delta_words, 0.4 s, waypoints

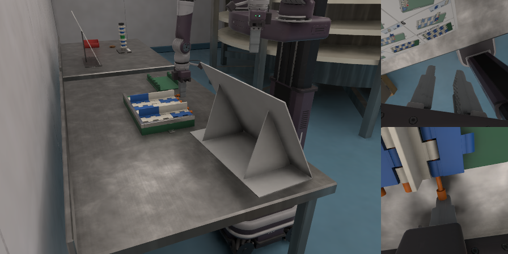R -38 482 1317, 0 100 1, -38 0 92, 0. L 216 209 1032, 0 100 1, 13 -1 99, 30. Base. Camera 520, 0 44 90, 100 0 0

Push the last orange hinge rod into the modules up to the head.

R left 22 near 10 tipaway 0 L right 0 tipaway 0 B500500500
